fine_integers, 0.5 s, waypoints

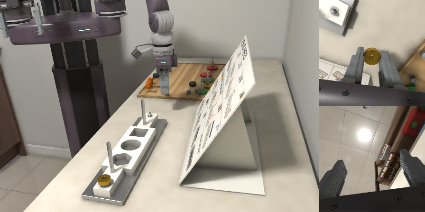R 332 -110 310, 0 0 -100, 0 100 0, 94. L 431 316 95, -1 0 -100, -98 21 1, 29. Base. Camera 1341 115 465, -89 17 -42, 22 97 -6
33228,-10960,31032,1,-31410,41,9400,43149,31607,9456,19785,-24366,-80,2856,0,0,0

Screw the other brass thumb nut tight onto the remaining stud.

33179,-10914,31045,3,-31409,34,9400,49913,25373,7509,18618,-25331,84,26,14,-13,0
